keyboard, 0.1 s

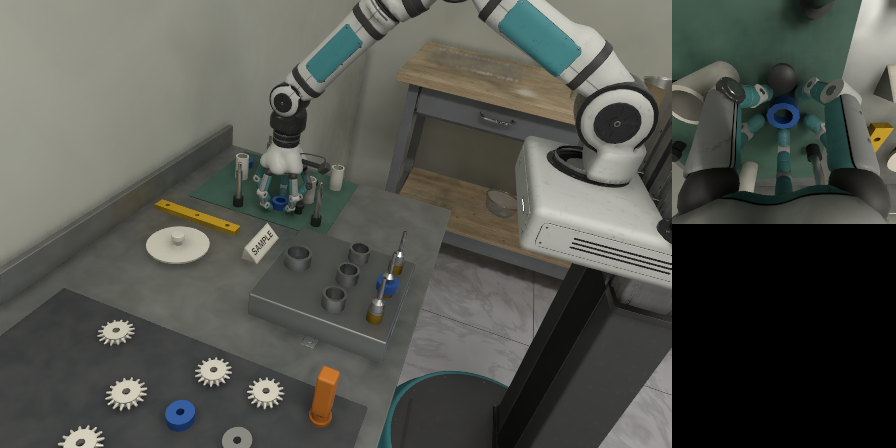R -43 616 1019, 0 100 0, -97 0 -25, 53, tips 0 -34 147, 33 -11 147, 21 28 147, -20 28 147, -33 -11 147. Base. Camera 638, 8 54 84, 99 -15 0

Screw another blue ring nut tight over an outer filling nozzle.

> x3 thumb 0 2 0 index -2 1 0 middle -2 -2 0 ring 2 -2 0 little 2 1 0
